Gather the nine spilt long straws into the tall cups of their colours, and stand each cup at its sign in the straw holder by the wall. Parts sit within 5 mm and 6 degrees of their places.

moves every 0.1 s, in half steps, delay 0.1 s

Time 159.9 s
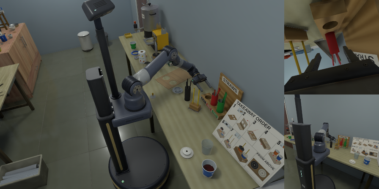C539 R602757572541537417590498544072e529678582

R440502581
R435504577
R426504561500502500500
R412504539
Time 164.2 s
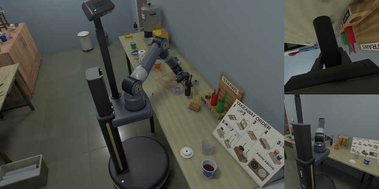C539 R572752571541537417590499544047e517661585

hold
hold
R509498494
R520496492499500501500
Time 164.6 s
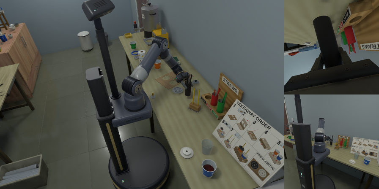C539 R572752571541537417590499544047e517661585

R534494489
R547492488500500503500
R558492485
R570490482
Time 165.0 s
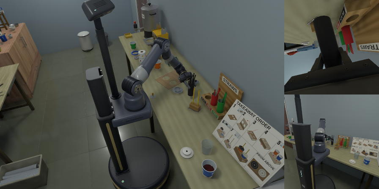C539 R581750569540537416590500543047e522663582

R579488481
R581490480
R579496478
R574500478
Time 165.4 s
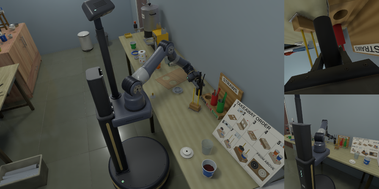C539 R598748566540537416590500543047e530668577

R560508484
R545516486500498497500
R531514492
R517508495
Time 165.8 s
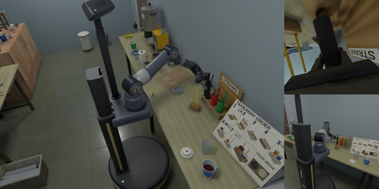C539 R611751562540536416590500543047e535676574

R507502496501498499500
hold
hold
hold
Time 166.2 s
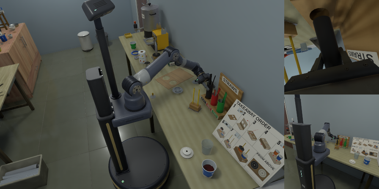C539 R612752562541537417590499544047e535676574

hold
hold
R497500500
hold
hold
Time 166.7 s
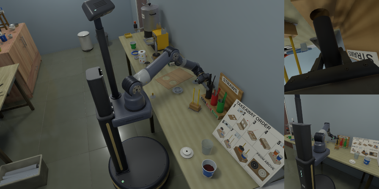C539 R612752562541537417590499544047e535676574

hold
R497508497
R497518497
R497524497
R499528499
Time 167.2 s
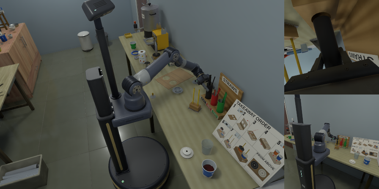C539 R612756562541537417590499544047e536679575

R499530499
R499530499
R499522499
R499516499
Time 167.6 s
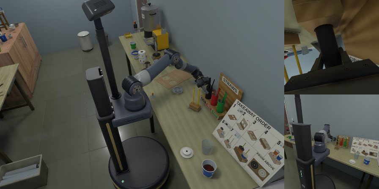C539 R612762562541537417590499544047e537684575

hold
hold
hold
R499498496500502500514
hold
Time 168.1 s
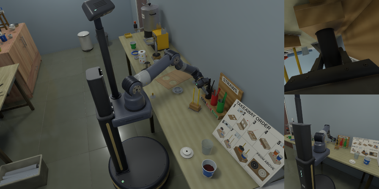C539 R612763562541537417590499544048e537685575

R499500499
hold
R496496507
R488488520
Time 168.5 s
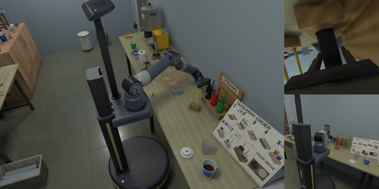C539 R612763562541537416590499543061e537685576

R480480537
R473474552
R471466562
R471456565
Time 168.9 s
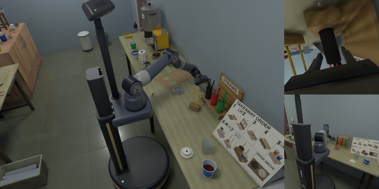C539 R607759572541537416590499543061e532683581

R472448560
R475442546
R480442534
R484454524
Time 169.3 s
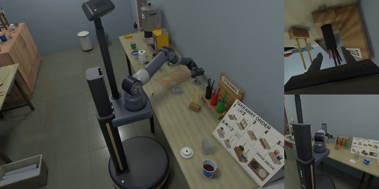C539 R602747585541537416590499543061e527678585

R489470514499500499500
hold
R497496497
hold
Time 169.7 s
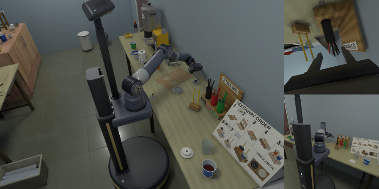C539 R600742587541536416590499543061e525676586

hold
hold
hold
hold
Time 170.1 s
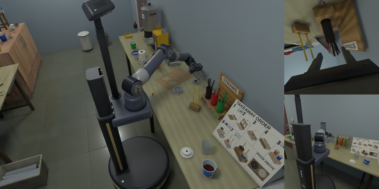C539 R600742587541536416590499543061e525677586

hold
hold
hold
hold
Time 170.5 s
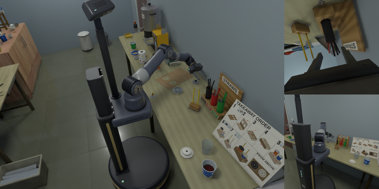C539 R600742587541536416590499543061e525677586

done
